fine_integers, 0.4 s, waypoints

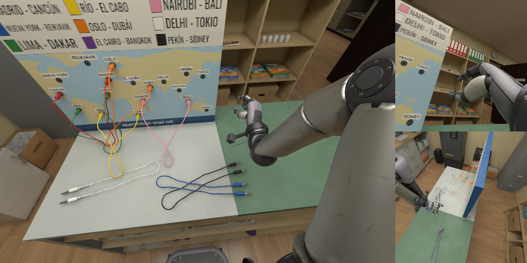R 543 -195 264, 88 29 -37, 47 -42 78, 16, tips 12 19 104, 13 59 105, 5 37 62, -8 34 55. Base. Head -6 49. Camera 128 -13 608, 66 -6 -75, -10 -99 0
54306,-19497,26450,18489,14203,14900,1561,1211,1949,10433,1272,5860,10546,533,3680,6244,-818,3377,5535,0,0,0,-1004,8504

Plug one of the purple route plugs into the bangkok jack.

54309,-19366,26480,18482,14209,14883,1547,1220,1943,10430,1250,5796,10496,528,3690,6246,-816,3376,5545,-7,-5624,1,-996,8503
